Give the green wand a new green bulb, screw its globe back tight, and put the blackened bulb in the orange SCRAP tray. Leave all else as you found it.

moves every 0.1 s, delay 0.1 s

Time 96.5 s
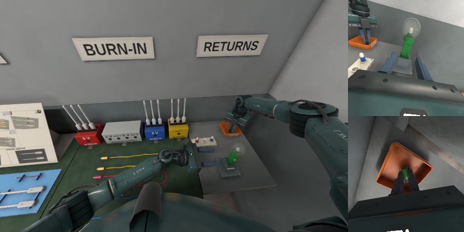C542 R591649378500600500576500435013e592561311 L547623319599514509509500400049e433606270

hold
hold
R500502500499500500512
R500500500
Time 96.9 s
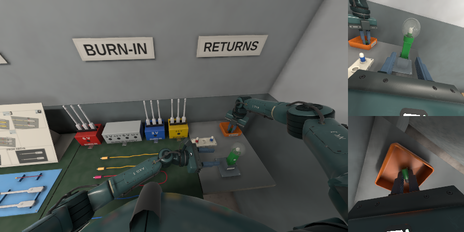C542 R591649379500600500576500435013e592561311 L547623319599514509509500400049e433606270

R500493500
R500481500
R500468499
R501458497
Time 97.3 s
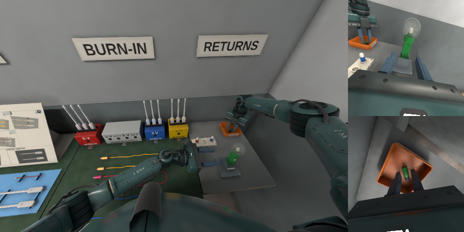C542 R591644378500600500576500435025e596556310 L547623319599514509509500400049e433606270

R501455492
R501458488e523471486
R501469490500500500500
R501480493
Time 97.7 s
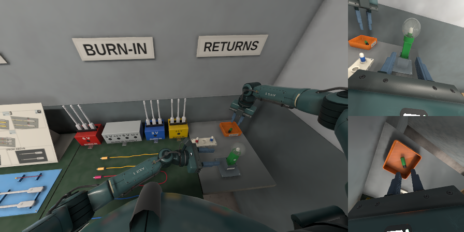C542 R591625375500600500576500434025e606545305 L547623319599514509509500400049e433606270

R501492496
R500498499
hold
hold
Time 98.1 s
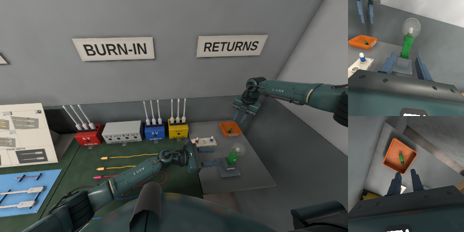C542 R591622373500600500576500434025e607544304 L547623319599514509509500400049e433606270

hold
R500500500
hold
hold
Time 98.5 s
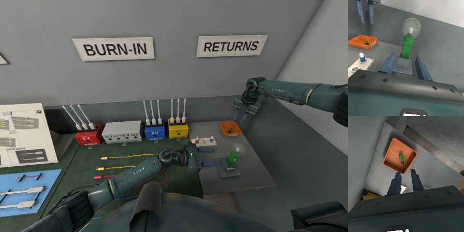C542 R591622373500600500576500434025e607544304 L547623319599514509509500400049e433606270

hold
hold
hold
hold
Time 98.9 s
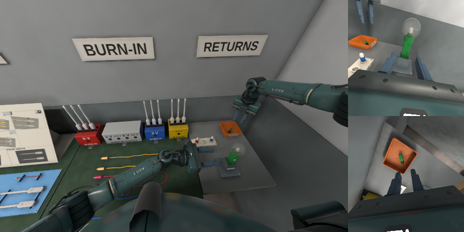C542 R591622373500600500576500434025e607544304 L547623319599514509509500400049e433606270

done
